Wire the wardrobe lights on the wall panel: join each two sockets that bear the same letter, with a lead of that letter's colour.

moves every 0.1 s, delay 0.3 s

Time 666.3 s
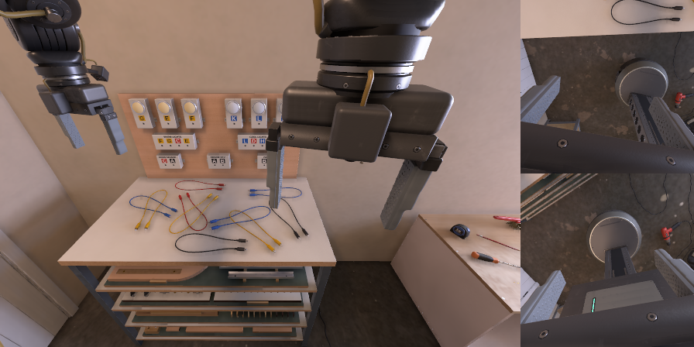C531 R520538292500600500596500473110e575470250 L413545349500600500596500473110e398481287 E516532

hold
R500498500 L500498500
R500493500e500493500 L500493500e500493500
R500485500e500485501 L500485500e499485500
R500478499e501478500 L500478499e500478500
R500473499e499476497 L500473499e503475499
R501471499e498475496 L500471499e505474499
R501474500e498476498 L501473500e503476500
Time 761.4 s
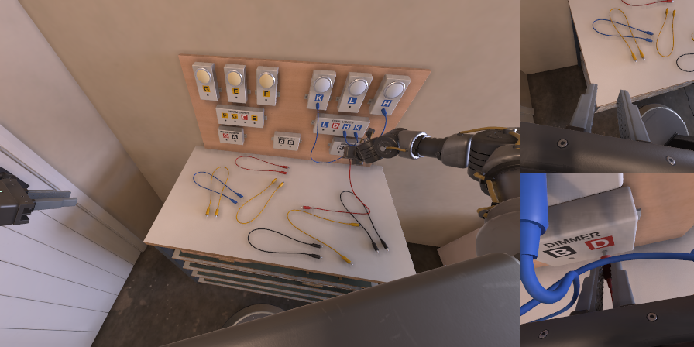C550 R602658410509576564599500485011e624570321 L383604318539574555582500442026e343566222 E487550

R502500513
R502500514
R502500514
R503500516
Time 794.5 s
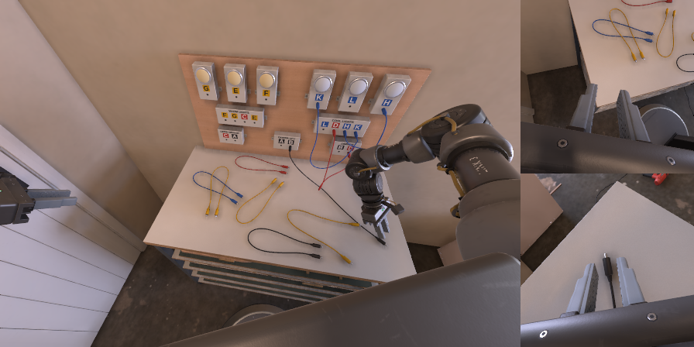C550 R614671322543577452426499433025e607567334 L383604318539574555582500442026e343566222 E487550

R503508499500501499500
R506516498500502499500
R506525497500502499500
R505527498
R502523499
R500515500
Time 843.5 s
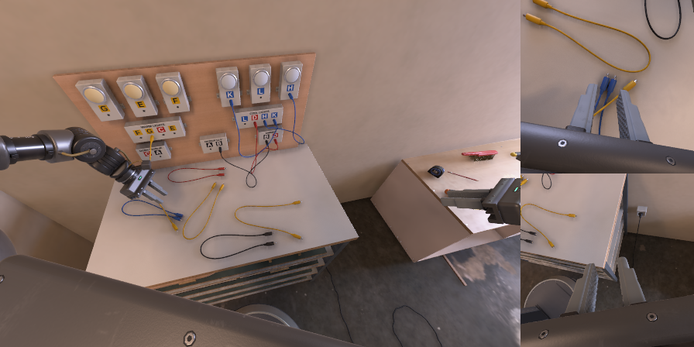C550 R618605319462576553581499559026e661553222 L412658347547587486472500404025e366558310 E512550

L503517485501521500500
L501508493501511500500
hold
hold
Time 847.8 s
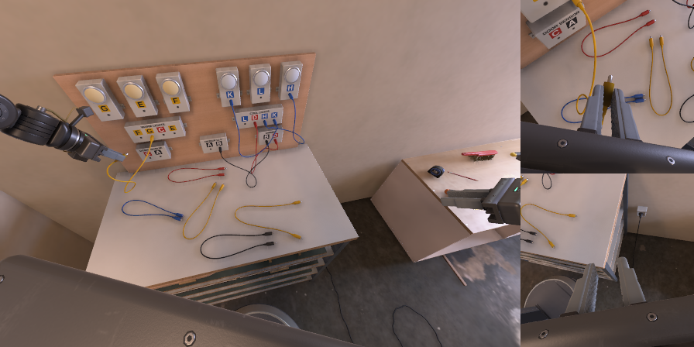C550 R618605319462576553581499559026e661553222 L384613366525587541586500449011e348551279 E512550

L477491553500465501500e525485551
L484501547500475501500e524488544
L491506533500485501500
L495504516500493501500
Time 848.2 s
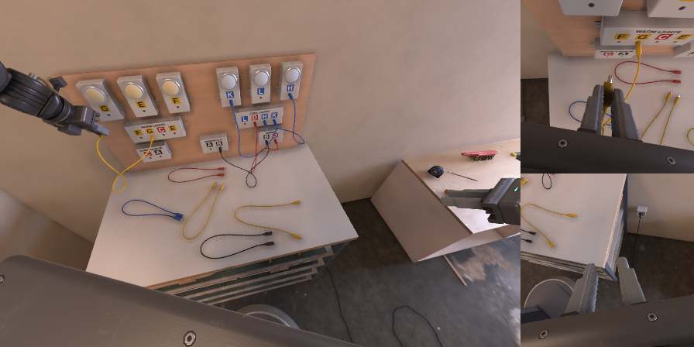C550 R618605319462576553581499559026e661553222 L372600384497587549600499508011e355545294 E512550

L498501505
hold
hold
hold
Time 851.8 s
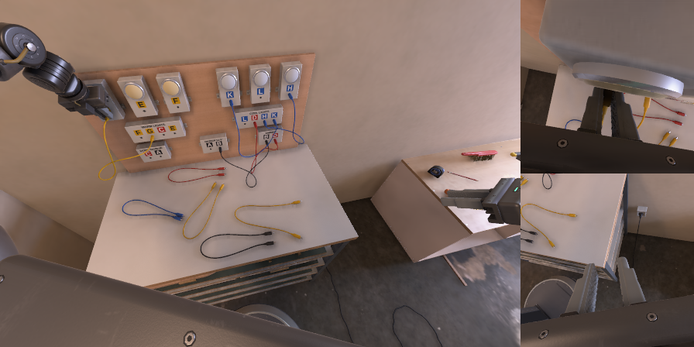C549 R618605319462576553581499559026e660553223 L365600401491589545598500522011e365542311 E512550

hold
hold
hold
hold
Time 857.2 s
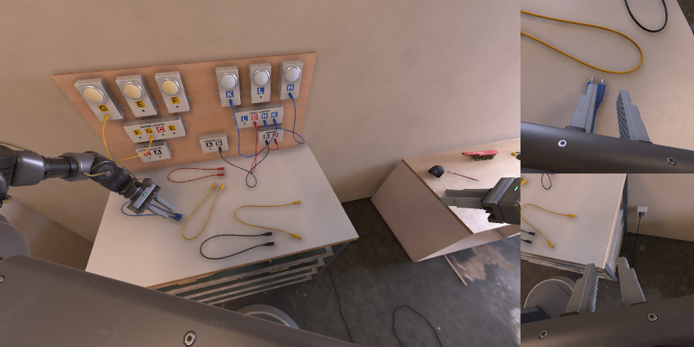C550 R618605319462576553581500559026e661553222 L413671343562576482472500404026e367567309 E512550

hold
L500500500499500500491
L498503501
L494506502500501499500
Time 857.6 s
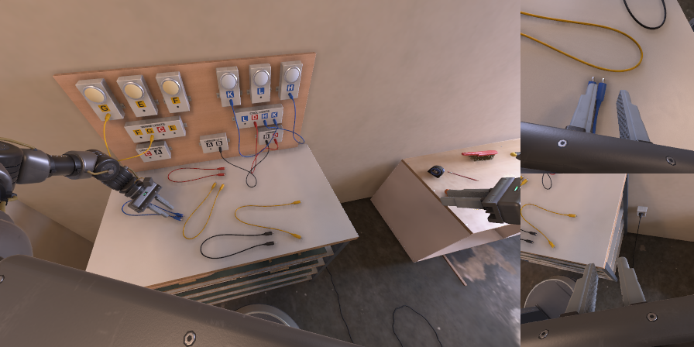C550 R618604319462576553581499559026e661553222 L413671344561577481471500404026e369568311 E512550

L490513502
L488518503500501499500
L490522503499501499500
L495522503
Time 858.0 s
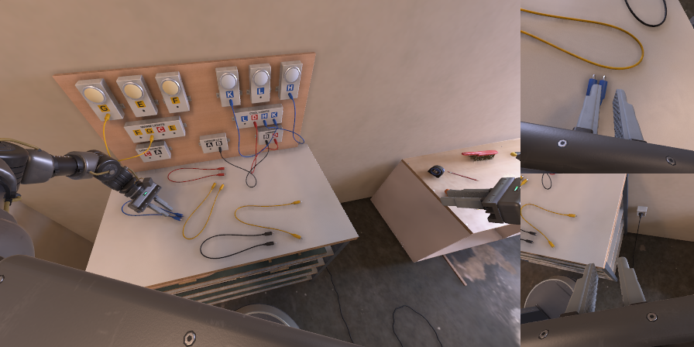C550 R618604319462576553581499559026e661553222 L411673345562576480470500405017e369569312 E512550

L498519501
L500513500
L500507499
L500502500501500500538
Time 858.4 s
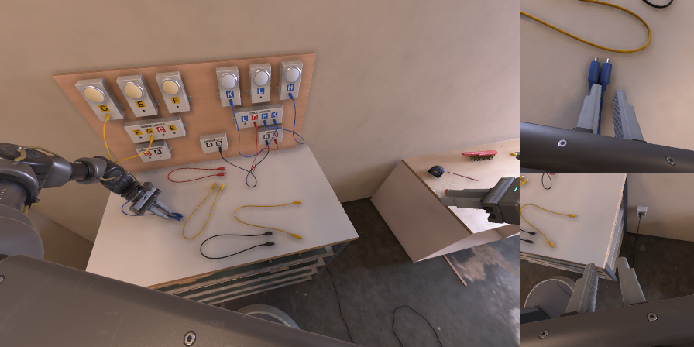C550 R618604319462576553581499559026e661553222 L408681345563575479469499405017e374576315 E512550

hold
hold
hold
hold
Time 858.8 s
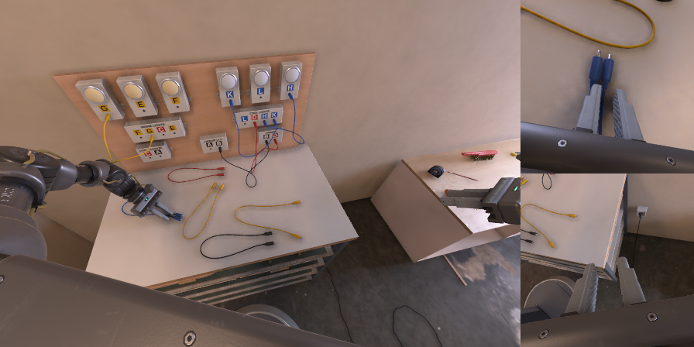C550 R618604319462576553581499559026e661553223 L408683346563575479469500405023e375579315 E512550

hold
L500502501499500501464
hold
hold
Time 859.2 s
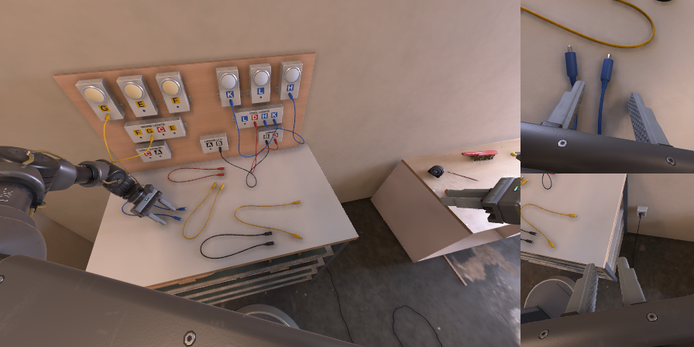C550 R618604319462576553581499559026e661553222 L408683346563575479469500405054e375578315 E512550

L499502499
hold
hold
hold
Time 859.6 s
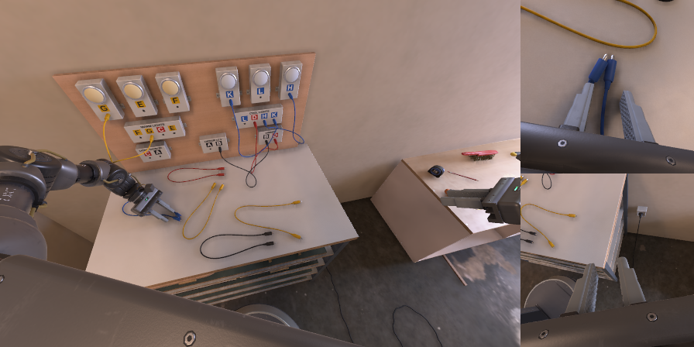C550 R618605319462576553581499559026e660553222 L408683346563575479469500405026e376579315 E512550

L503501497
L508501497
L513501496
L515501497500500500500
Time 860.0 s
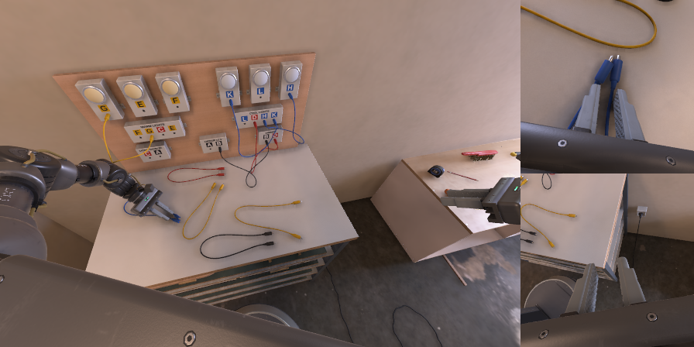C550 R618604319462576553581499559026e661553222 L408683346563575479469500405019e376579315 E512550

L515501497
L513501497
L509502498
L505502499499500500482
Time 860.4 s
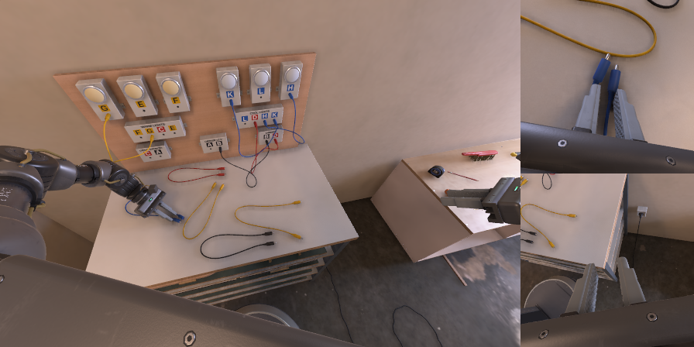C550 R618604319462576553581499559026e661553222 L412683345562575480469500405018e375578315 E512550

hold
hold
hold
hold
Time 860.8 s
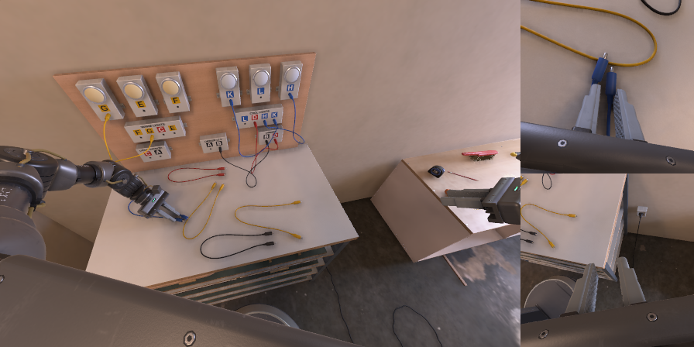C550 R618604319462576553581499559026e661553222 L415683345563575479469500405014e375578315 E512550

hold
L500500500
hold
hold
hold
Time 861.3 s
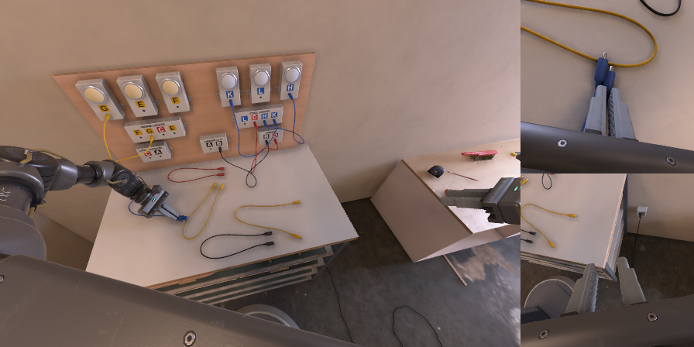C550 R618604319462576553581499559026e661553222 L415683345563575479469499405005e375578315 E512550

L500500500500500500520
hold
hold
hold
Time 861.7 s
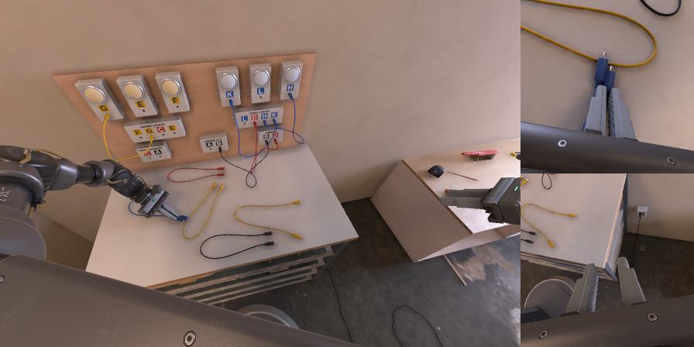C550 R618604319462576553581499559026e661553222 L415683345562575479469499405005e375578315 E512550

hold
hold
hold
L500495500
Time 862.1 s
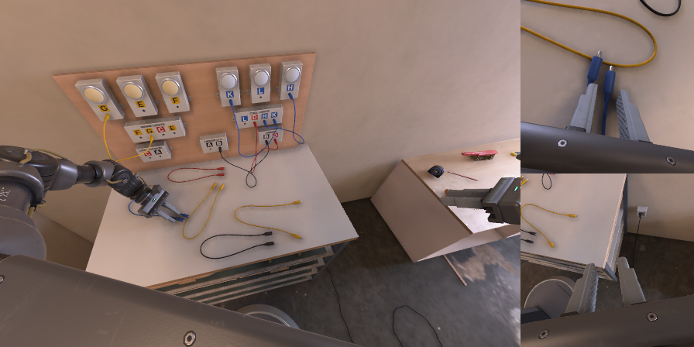C550 R618604319462576553581499559026e661553222 L415683345563575479469499405025e375578315 E512550

L500489500
L497478501
L494471501
L492472502
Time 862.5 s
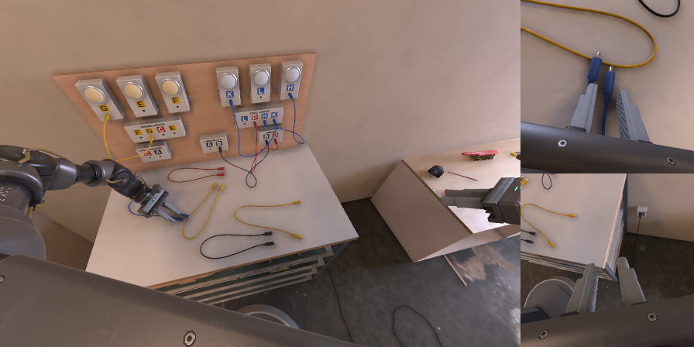C550 R618604319462576553581499559026e661553222 L415681345563575479469499405025e374576315 E512550

L493481502
L495491502
L498497501
hold
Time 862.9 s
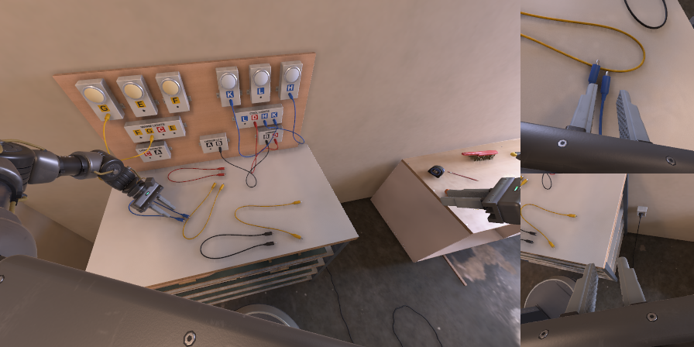C550 R618604319462576553581499559026e661553222 L413672345562575479469499405025e371570313 E512550

hold
hold
hold
hold
L500499500
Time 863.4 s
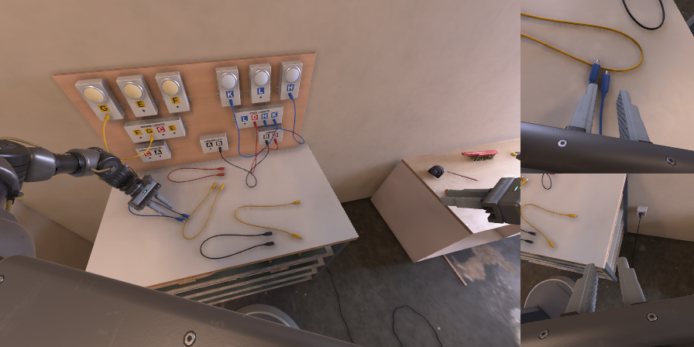C550 R618604319462576553581499559026e661553222 L412670345562575479469499405025e370569313 E512550

hold
hold
L500500499
hold
hold
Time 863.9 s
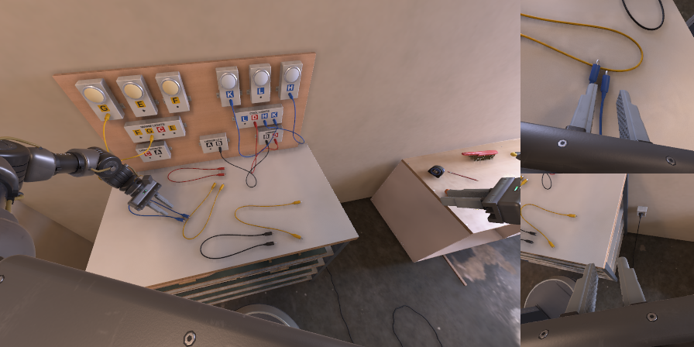C550 R618604319462576553581499559026e661553222 L412670345563575479469499405025e370569313 E512550

L498509498501499500491
L496518497501498500500
L496527496
L497529498500498500500
L499524498
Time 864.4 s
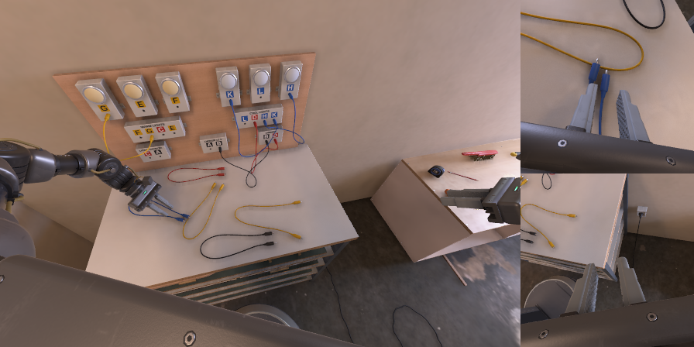C550 R618604319462576553581499559026e661553222 L411672345563575480469500405025e370569313 E512550

L500516499
L501507500501500501500
L500503500501500501538
hold
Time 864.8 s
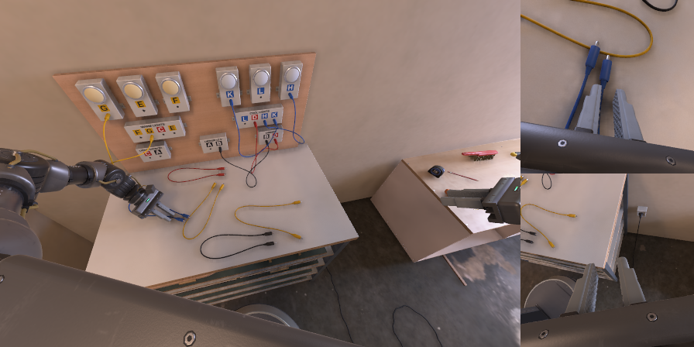C550 R618604319462576553581499559026e661553222 L411683344563575481471500404016e373578313 E512550

hold
hold
hold
hold
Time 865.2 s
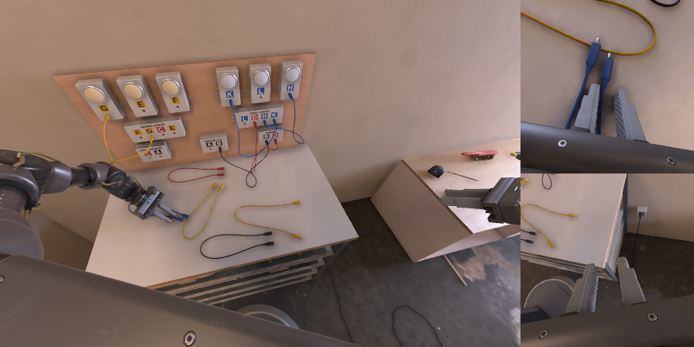C550 R618604319462576553581499559026e661553222 L411683344563576482471500404027e373578313 E512550

L500500499500500500464
hold
hold
hold
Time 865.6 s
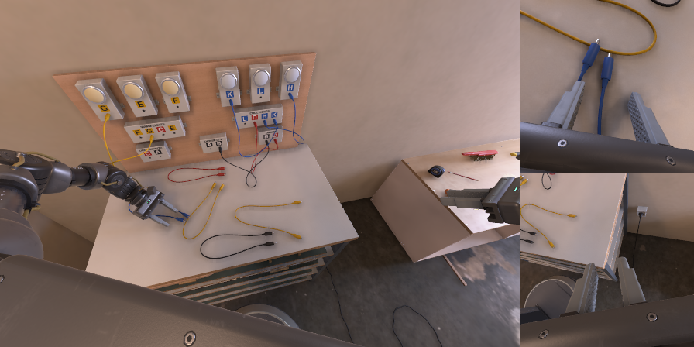C550 R618604319462576553581499559026e661553222 L411683344563576482471500404054e373578313 E512550

hold
hold
L501499500
L505499500
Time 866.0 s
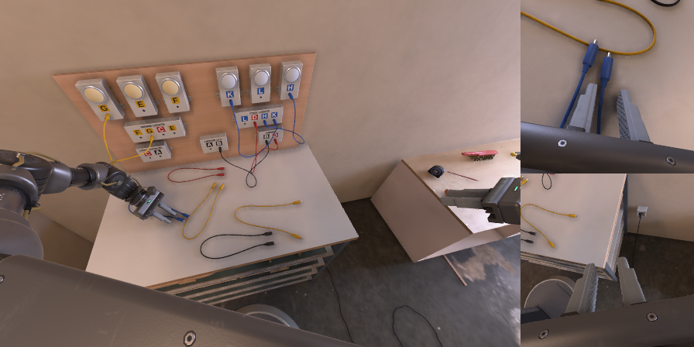C550 R618604319462576553581499559026e661553222 L411684344563576482471500404019e373578313 E512550

L511500499
L514500498
L514500498
L512500498
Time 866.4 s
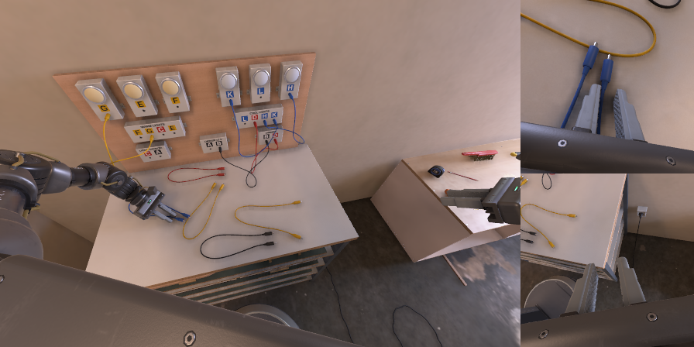C550 R618604319462576553581499559026e661553222 L412683344563576482471500404018e373578313 E512550

L510500498
L506500499
L502500500500500500482
hold
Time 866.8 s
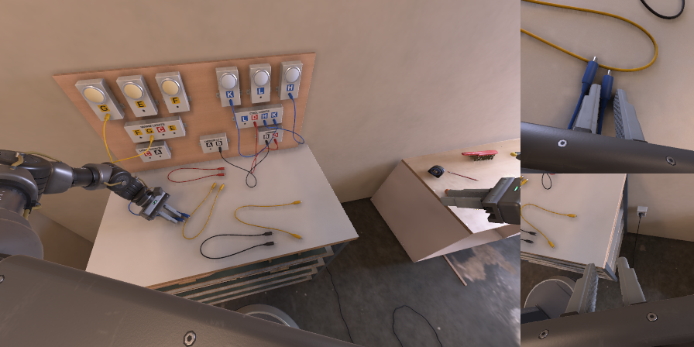C550 R618604319462576553581499559026e661553222 L417683343563576482471500404018e373578313 E512550

hold
hold
hold
hold
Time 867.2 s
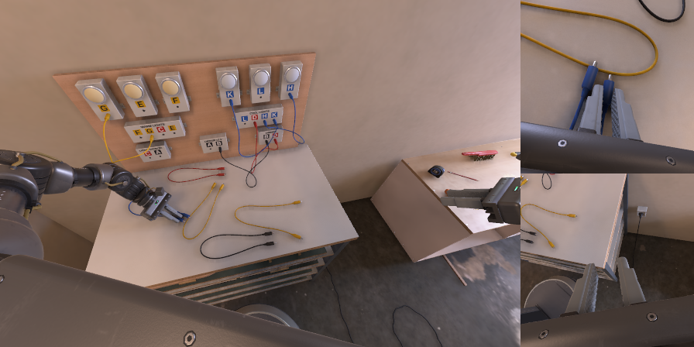C550 R618604319462576553581499559026e661553222 L418684343563576482471500404012e373578313 E512550

hold
L500494500
L500487500
L500477500
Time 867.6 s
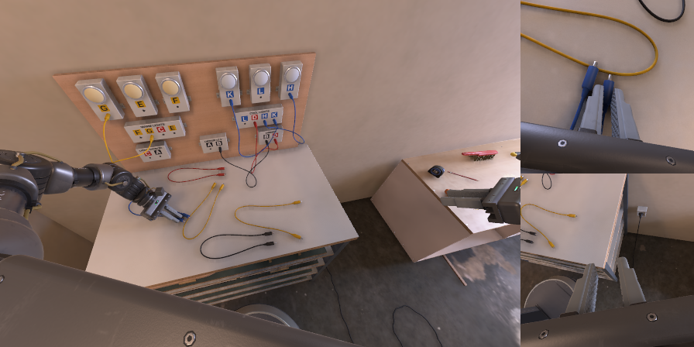C550 R618604319462576553581499559026e661553222 L418684343563576482471500404012e373578313 E512550

L500472500
L500475500
L501482500
hold
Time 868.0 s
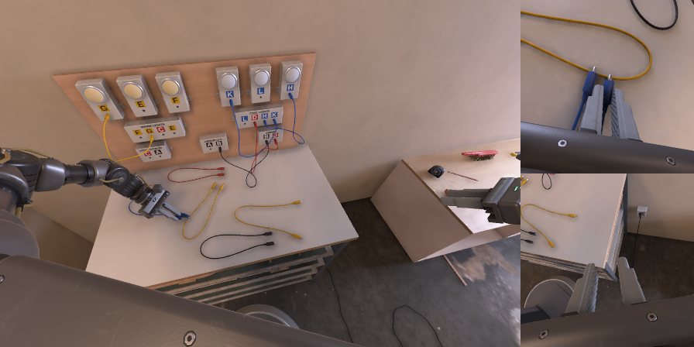C550 R618604319462576553581499559026e661553222 L418678343562576482472501404012e371575312 E512550

L500497500
Le501497503
hold
hold
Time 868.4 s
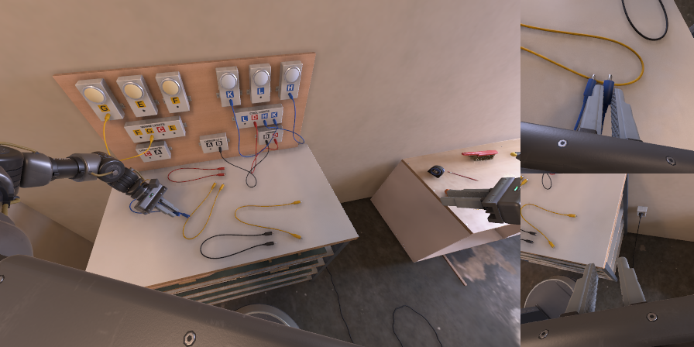C550 R618604319462576553581499559026e661553222 L418671343563576482471500404012e368570310 E512550

hold
L501499501500499500500
L508495505500495500500
L518489510500490500500
L533480518500482500500
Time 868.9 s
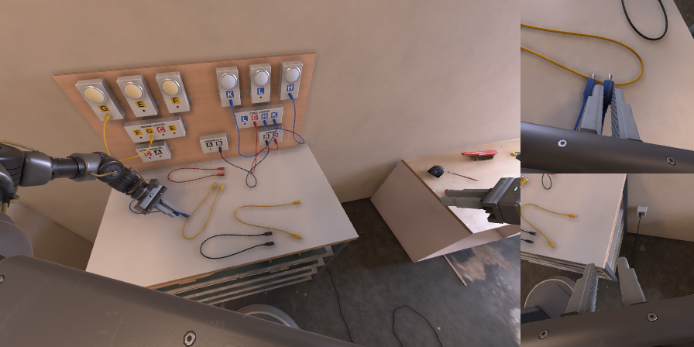C550 R618605319462576553581499559026e661553222 L418671343563576482471500404012e368569311 E512550

L544473526500475500500
L550469530500471500500
L551467531500470500500
L551468530500471499500
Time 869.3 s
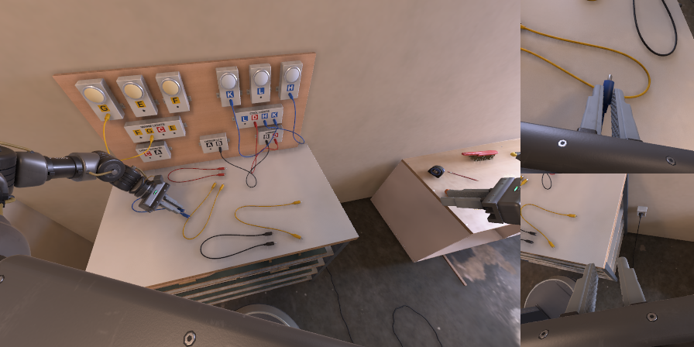C550 R618604319462576553581499559026e661553222 L425668347564576490484500401012e367569309 E512550

L551468531500470499500e511498514
L550468531500470500500
L549468530500470500500
L549468530500470500500
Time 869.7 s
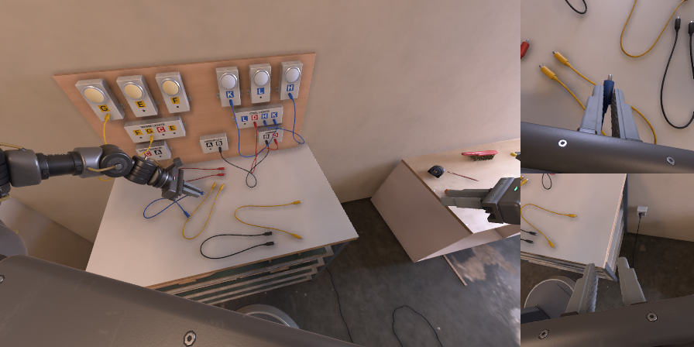C550 R618604319462576553581499559026e661553222 L444655359563576515523500403012e366568308 E512550

L548468530500470500500
L548468530500470500500
L547469529500470500500e564483545
L547468529500469501500e577478546
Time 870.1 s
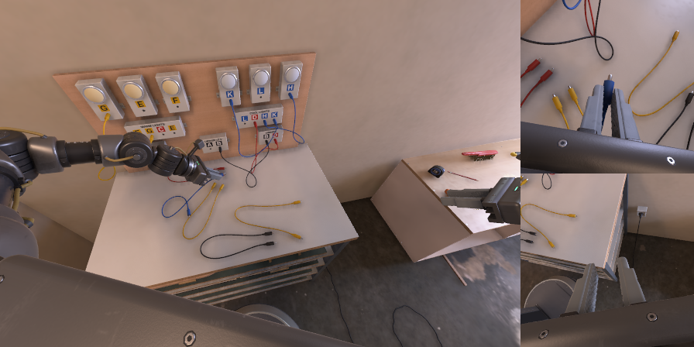C550 R618604319462576553581499559026e661553222 L464643371552576538560500420012e375567318 E512550

L544469531500469501500e586475540
L537472540500467501500e590478531
L525478550500466501500e584480522
L507487557500467501500
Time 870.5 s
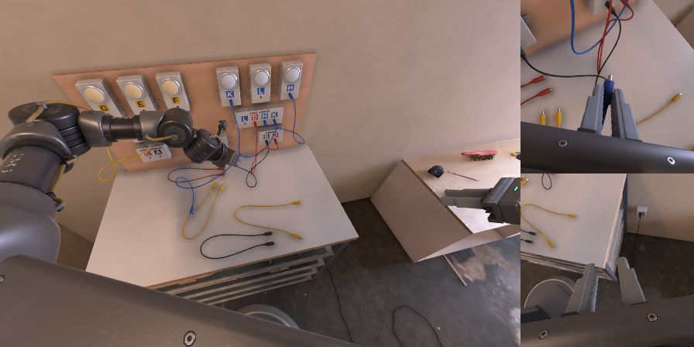C550 R618604319462576553581499559026e661553222 L485629383530576558589499454011e407560339 E512550

L491497561500470500500
L482508561500473500500
L481516554500477500500
L487522534500486500500
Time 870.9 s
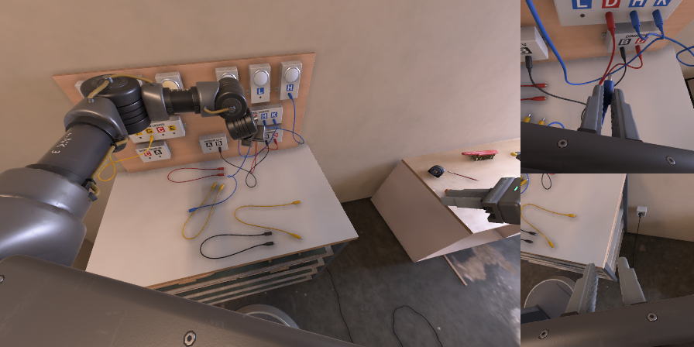C550 R618605319462576553581499559026e660553222 L493622400506576565600500491011e429555344 E512550

L494522514500494500500
L497515502
L497507500
hold
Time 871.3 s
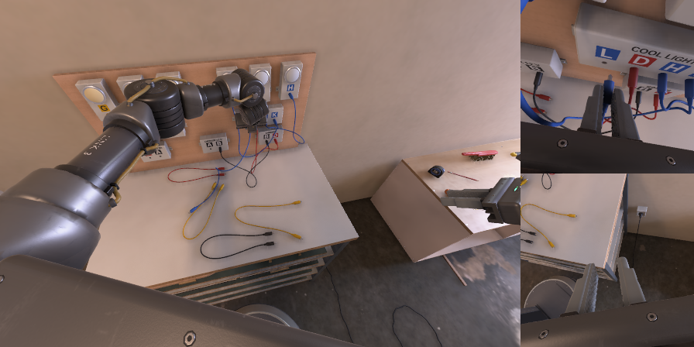C550 R618605319462576553581499559026e661553222 L488626420487576563598500521012e447558344 E512550

hold
hold
hold
hold
